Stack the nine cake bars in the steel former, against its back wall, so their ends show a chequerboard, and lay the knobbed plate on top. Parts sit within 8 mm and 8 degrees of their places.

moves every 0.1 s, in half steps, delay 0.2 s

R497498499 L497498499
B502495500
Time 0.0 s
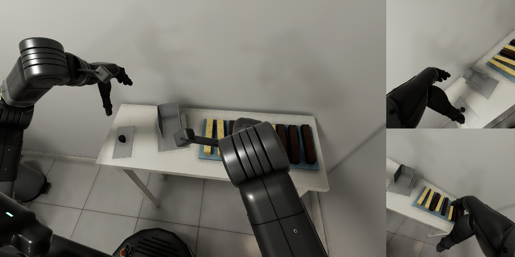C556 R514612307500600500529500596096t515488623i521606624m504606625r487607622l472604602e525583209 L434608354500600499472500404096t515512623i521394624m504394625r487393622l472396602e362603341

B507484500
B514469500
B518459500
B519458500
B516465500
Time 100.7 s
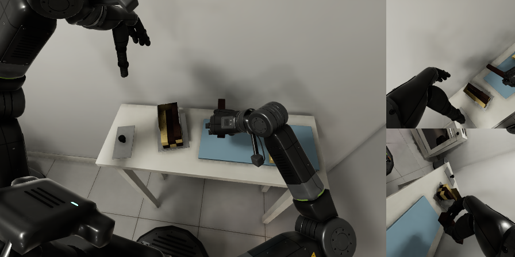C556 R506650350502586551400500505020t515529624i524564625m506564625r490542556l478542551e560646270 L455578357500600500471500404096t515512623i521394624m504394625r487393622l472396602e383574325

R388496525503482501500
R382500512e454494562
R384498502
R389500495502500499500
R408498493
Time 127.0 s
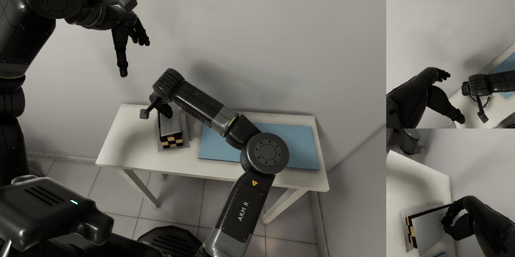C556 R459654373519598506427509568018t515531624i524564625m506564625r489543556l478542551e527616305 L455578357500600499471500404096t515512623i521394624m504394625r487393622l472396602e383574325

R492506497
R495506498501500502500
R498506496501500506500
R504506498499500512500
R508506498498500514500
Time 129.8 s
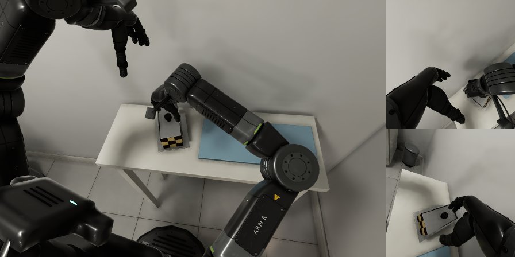C556 R466638358506600506427501568070t515504624i524589625m506589625r490540564l478540558e540612294 L455578357500600499471500404096t515512623i521394624m504394625r487393622l472396602e383574325

R508492474e513494485
R502496490499500498500l500499501e504494494
Re499494498
hold
hold
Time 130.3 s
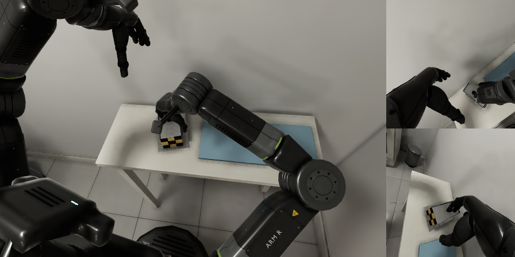C556 R471634347507600505427501568070t515504624i524589625m506589625r490540566l479539559e546611287 L455578357500600499471499404096t515512623i521394624m504394625r487393622l472396602e384575325

hold
hold
hold
R497498499
hold
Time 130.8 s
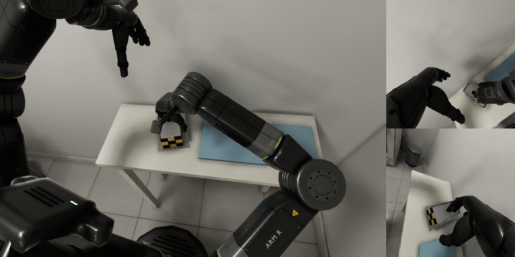C556 R471634347507600505427502568070t515504624i524589625m506589625r490540566l478539560e546610287 L455578357500600499471500404096t515512623i521394624m504394625r487393622l472396602e384574325

hold
hold
hold
hold
hold
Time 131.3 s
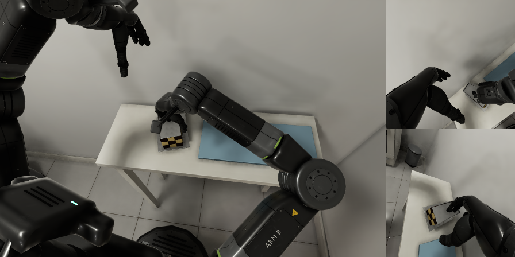C556 R470634347507600505427502568070t515504624i524589625m506589625r490540566l478539560e546610287 L455578357500600499471500404096t515512623i521394624m504394625r487393622l472396602e384574325

done
